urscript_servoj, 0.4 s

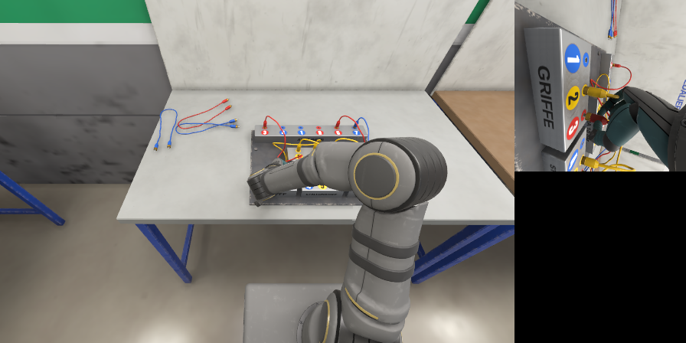R joints 16 29 45 125 -109 60 77, 498 50 68, 22 -69 -68, 97 25 6, 3, tips 13 27 90, 15 48 92, 5 38 53. Torso joints 524. Base. Head 0 50. Camera 16 159 652, 64 0 -77, 0 -100 0
servoj([0.2730, 0.4989, 0.7844, 2.1744, -1.9010, 1.0540, 1.3401])
rq_move(246)
set_thumb([0.013, 0.027, 0.090])
set_index([0.015, 0.048, 0.092])
set_middle([0.005, 0.038, 0.053])
set_torso([0.524])
set_base([0.000, 0.000, 0.0000])
set_head([0.0008, 0.8731])

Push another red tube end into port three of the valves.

servoj([0.2637, 0.5182, 0.7744, 2.1792, -1.9174, 1.0644, 1.3561])
rq_move(255)
set_thumb([0.017, 0.046, 0.080])
set_index([0.019, 0.029, 0.080])
set_middle([0.005, 0.038, 0.052])
set_base([0.000, 0.000, 0.0001])
